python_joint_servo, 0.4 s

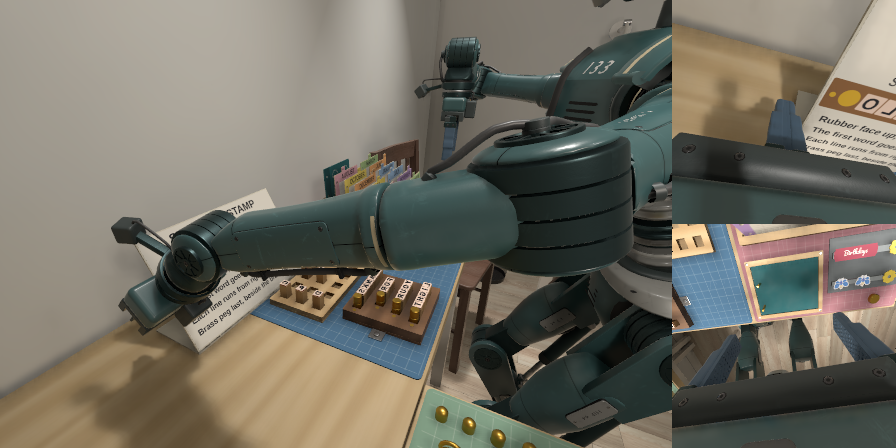R joints 95 40 -77 126 102 -101 88, 331 -118 232, 0 0 -100, 0 -100 0, 110. L joints 78 57 -96 59 -83 28 -5, 667 473 82, 70 -6 -71, -8 -100 1, 0. Torso joints 382. Base. Camera 281 717 387, 35 -84 -40, -92 -38 -1
right.servo_j([1.650, 0.690, -1.341, 2.197, 1.784, -1.760, 1.534])
right.gripper.move(0.110)
left.servo_j([1.362, 0.992, -1.667, 1.032, -1.452, 0.497, -0.095])
left.gripper.move(0.000)
torso.move(0.382)
base.move(0.000, 0.000, 0.000)

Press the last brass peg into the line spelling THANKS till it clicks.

left.servo_j([1.352, 0.974, -1.663, 1.007, -1.444, 0.491, -0.109])
